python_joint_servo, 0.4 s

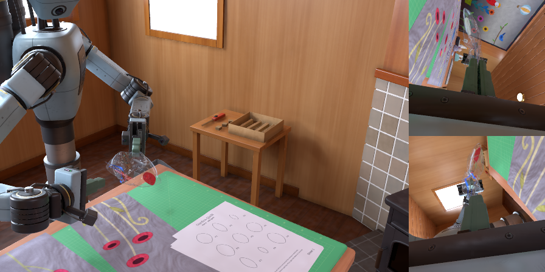R joints -51 40 64 99 -42 94 4, 185 -489 146, 52 82 -23, -12 -20 -97, 0. L joints 50 -1 -90 93 -34 -1 -1, 268 -300 129, -3 -100 4, 8 4 100, 2. Torso joints 309. Camera 311 -1371 661, 13 90 -42, 99 -13 1
right.servo_j([-0.889, 0.698, 1.109, 1.727, -0.728, 1.647, 0.074])
right.gripper.move(0.000)
left.servo_j([0.868, -0.009, -1.572, 1.625, -0.601, -0.020, -0.019])
left.gripper.move(0.002)
torso.move(0.309)

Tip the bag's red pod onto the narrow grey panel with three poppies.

right.servo_j([-0.884, 0.698, 1.106, 1.721, -0.730, 1.651, 0.069])
left.servo_j([1.012, -0.018, -1.660, 1.631, -0.522, -0.060, 0.045])
left.gripper.move(0.000)
